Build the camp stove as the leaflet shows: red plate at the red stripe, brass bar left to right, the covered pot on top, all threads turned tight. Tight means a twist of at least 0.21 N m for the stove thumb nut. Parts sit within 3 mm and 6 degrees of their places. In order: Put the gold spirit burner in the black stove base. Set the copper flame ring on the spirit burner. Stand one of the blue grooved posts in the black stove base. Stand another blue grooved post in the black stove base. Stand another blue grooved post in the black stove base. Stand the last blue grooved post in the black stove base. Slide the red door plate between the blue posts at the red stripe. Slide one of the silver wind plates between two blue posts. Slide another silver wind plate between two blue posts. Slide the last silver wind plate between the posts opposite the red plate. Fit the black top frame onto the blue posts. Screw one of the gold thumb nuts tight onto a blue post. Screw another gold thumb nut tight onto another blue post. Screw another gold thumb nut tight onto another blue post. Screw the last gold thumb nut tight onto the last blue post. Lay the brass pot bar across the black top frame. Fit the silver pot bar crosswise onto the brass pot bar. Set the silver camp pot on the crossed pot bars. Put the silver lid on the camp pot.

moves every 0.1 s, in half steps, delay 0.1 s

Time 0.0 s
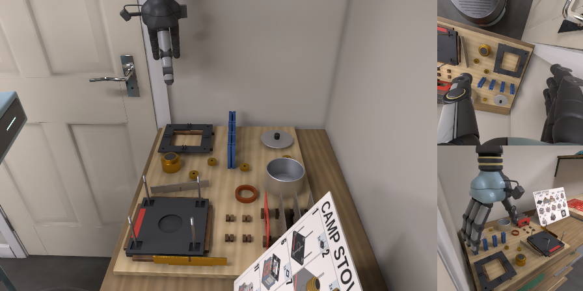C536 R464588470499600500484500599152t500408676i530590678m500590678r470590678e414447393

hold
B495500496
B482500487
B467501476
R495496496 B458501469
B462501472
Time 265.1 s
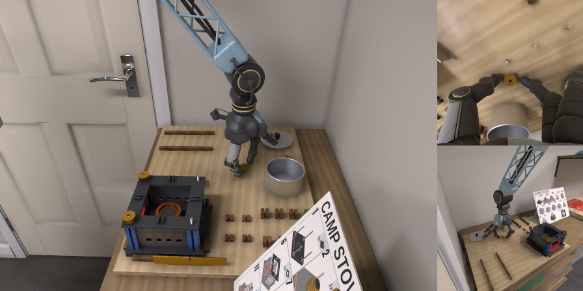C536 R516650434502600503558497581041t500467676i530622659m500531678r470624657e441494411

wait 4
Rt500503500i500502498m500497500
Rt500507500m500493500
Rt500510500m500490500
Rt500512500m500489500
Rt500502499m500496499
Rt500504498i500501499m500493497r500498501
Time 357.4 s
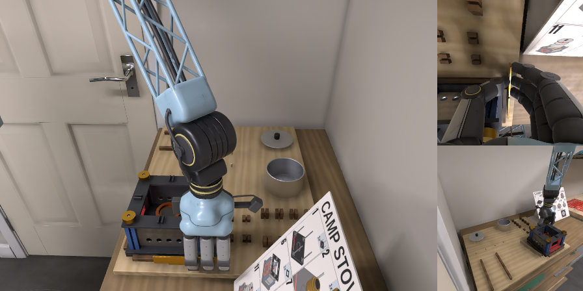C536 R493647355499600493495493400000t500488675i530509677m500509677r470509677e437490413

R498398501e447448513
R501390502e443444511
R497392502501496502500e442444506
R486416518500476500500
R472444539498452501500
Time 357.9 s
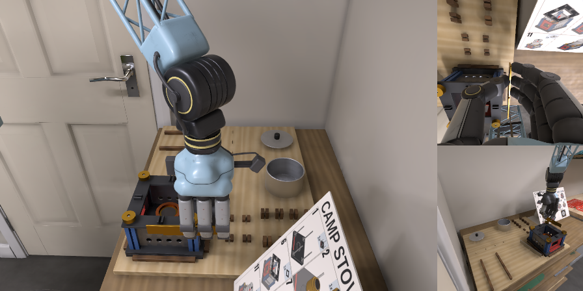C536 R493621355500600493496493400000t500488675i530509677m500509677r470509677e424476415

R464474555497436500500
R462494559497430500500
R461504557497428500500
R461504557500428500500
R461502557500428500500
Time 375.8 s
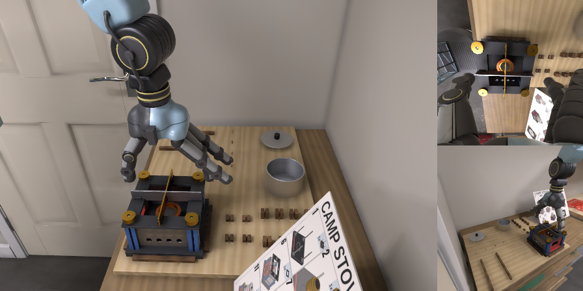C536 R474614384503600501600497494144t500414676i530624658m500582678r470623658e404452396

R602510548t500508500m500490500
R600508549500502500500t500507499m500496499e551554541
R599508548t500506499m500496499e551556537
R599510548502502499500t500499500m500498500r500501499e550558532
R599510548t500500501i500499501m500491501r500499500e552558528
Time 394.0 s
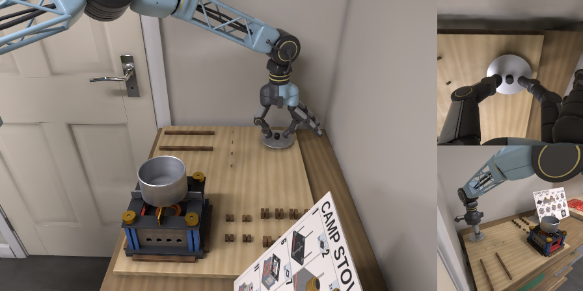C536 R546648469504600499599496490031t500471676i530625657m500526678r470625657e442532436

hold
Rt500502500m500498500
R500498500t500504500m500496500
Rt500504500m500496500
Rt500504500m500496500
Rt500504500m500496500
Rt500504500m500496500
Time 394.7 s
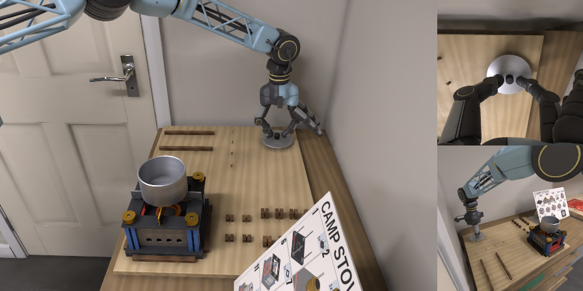C536 R546648470504600499599496490022t500476676i530625657m500522678r470625657e442532436

Rt500504500m500496500
Rt500504500m500496500
Rt500504500m500496500
Rt500501500m500499500
Rt500503499i500497503m500494498r500497503
Rt500506497i500493506m500489495r500493506
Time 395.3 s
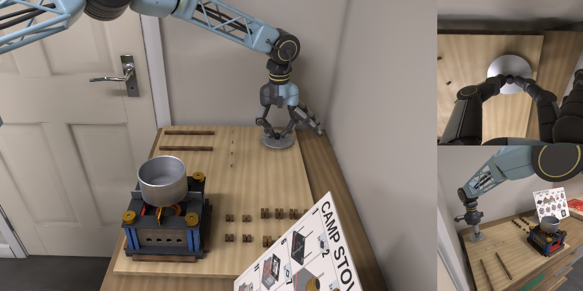C536 R546648470504600499599496490014t500480676i530624657m500518678r470625657e442532436

Rt500507497i500493506m500487495r500493506
Rt500508497i500492506m500487495r500492506
Ri500492506r500492506
Ri500492506r500492506
Ri500492505r500492505
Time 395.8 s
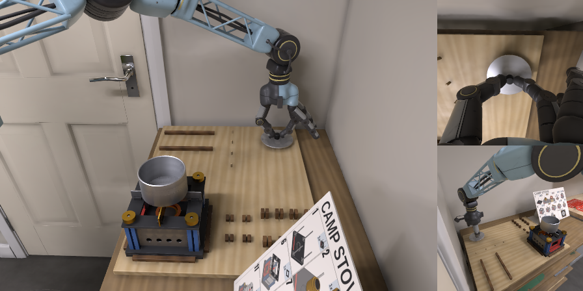C536 R546648470504600499599496490012t500481675i530613666m500516677r470614666e442532436

R498490497i500492505r500492505
R494468492i500492505r500492505
R481448479i500492505r500492505
R460442455
R444448432
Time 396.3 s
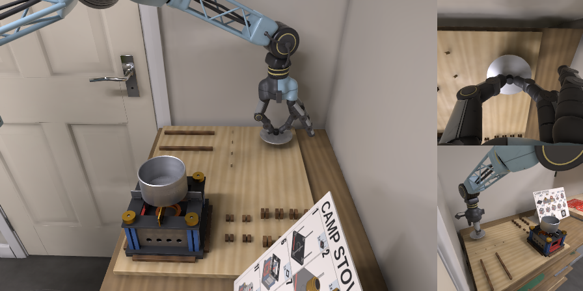C536 R543641467504600500599496490012t500481675i530601674m500516677r470601674e440525436

R435450421
R433450418
R434450420
R432452421
R432452421500500503500e455414471
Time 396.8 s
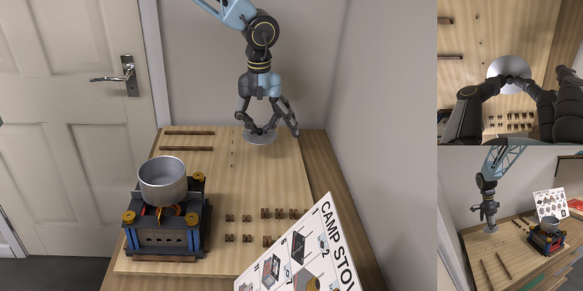C536 R527629447505600500599495490012t500481675i530599675m500516677r470599675e429497431

R432450421
R434450420
R435450418
R434452417
R434452420500502500500
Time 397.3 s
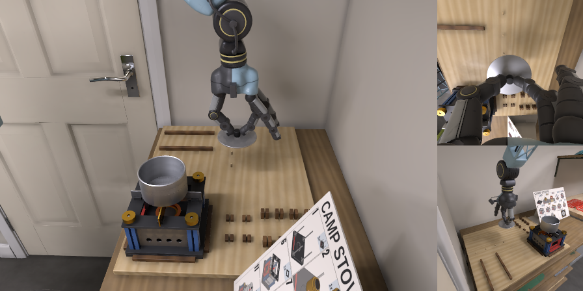C536 R511617430504600501599496491012t500481675i530599675m500516677r470599675e417475421

R434452420
R434450420500500503500
R434450420e448442452
R437450420e445446451
R435452421e443448448
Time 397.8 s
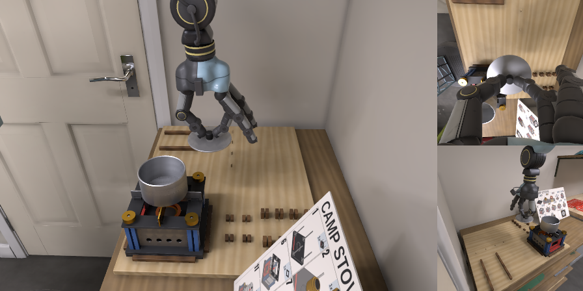C536 R492604408505600501599496490012t500481675i530599675m500516677r470599675e404457408

R434452420e441448442
R434452420e438450439
R435458421e442456441
R439486426501500502500e459470453
R449516436e484486469
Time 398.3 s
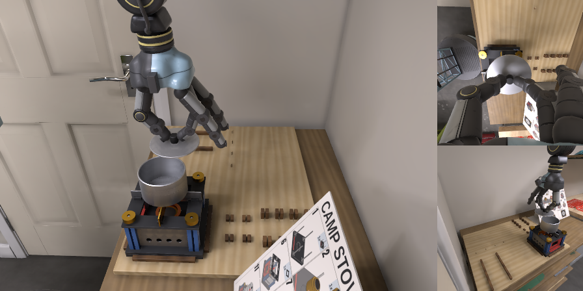C536 R475592388505600502599495490012t500481675i530599675m500516677r470599675e389444392

R471540462498500501500e512504493
R491542484
R499528498
hold
hold
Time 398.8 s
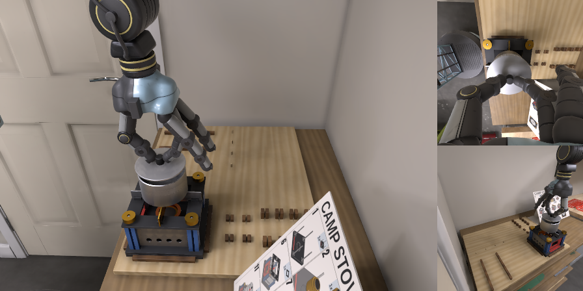C536 R469600381504600501599496490012t500481675i530599675m500516677r470599675e390443389

hold
hold
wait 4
R500500500
R500502503499500498500
R500504503496500498500
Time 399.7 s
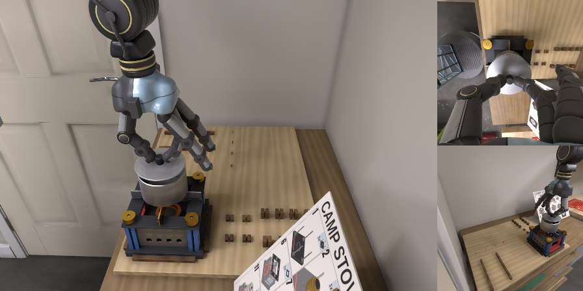C536 R469600381504600501599496490012t500481675i530599675m500516677r470599675e390443389

R500506503
R500508500
R500508500
R500508500
R500508500
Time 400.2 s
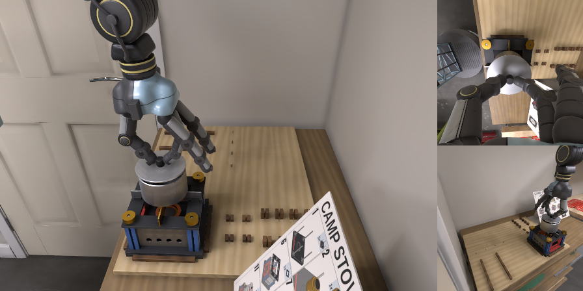C536 R469602381505600500599495490012t500481675i530599675m500516677r470599675e390444391

R502508499
R502508499
R500506500
R498504501
hold
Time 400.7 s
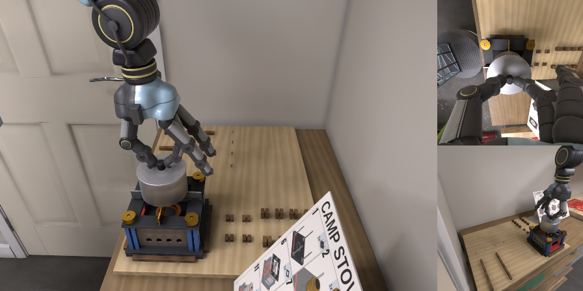C536 R469604381505600500599495490012t500481675i530599675m500516677r470599675e392445392

hold
Rm500489496
R500498500t500503499m500495499
Rt500499500m500500501
R500496500m500501500
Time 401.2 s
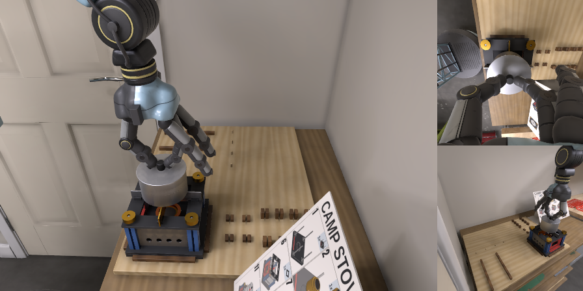C536 R469604382505600500599495490013t500480675i530599675m500517678r470599675e392445392

R500496500t500499500
R500494500t500499500m500500499
R499490498t500498500m500502499
R499484498t500495500i500505497m500505500r500505497
R500476500i500514491m500505500r500514491
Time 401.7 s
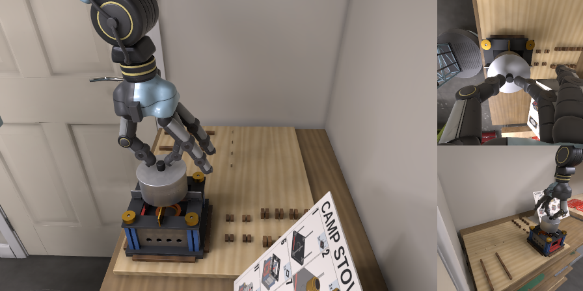C536 R469602382505600500599495490017t500478676i530599675m500519677r470600675e391445391

R502470499i500519487m500504500r500515491
R502478499i500515489m500502500r500515490
Ri500512491r500512490
Ri500508494r500508493
Ri500505496r500506495
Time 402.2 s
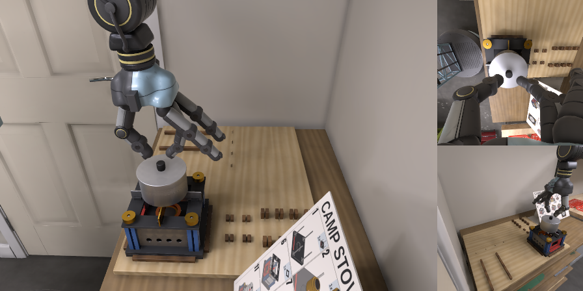C536 R469598381505600500599495490025t500474676i530621660m500523678r470620661e387443389

R497496500t500498500m500503500
R497478500t500494500m500506500
R497456500t500491500i500502498m500509500
R490434497t500489500m500511500
R476422495t500488500m500511500
